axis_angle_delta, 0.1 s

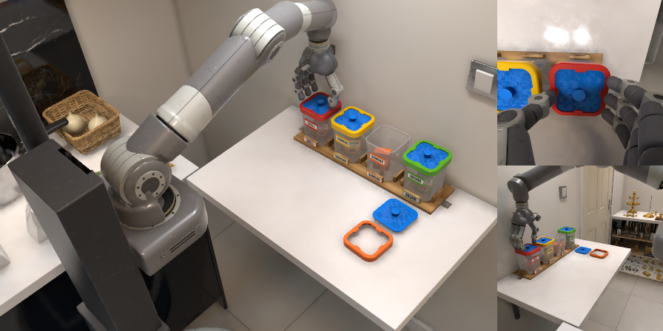R 766 98 175, 0 1 -100, 4 100 1, 79, tips 0 -52 176, 30 50 179, 0 50 179, -30 50 178. Camera -301 -829 1193, 46 58 -67, 71 -70 -11

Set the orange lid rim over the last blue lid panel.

position: 0.0 0.0 0.2; rotation: -0.98 -0.08 -0.16 0.4; gripper: 7.7; thumb: 0.0 0.0 0.0; index: 0.0 0.0 0.0; middle: 0.0 -0.1 0.0; ring: 0.0 -0.1 0.0
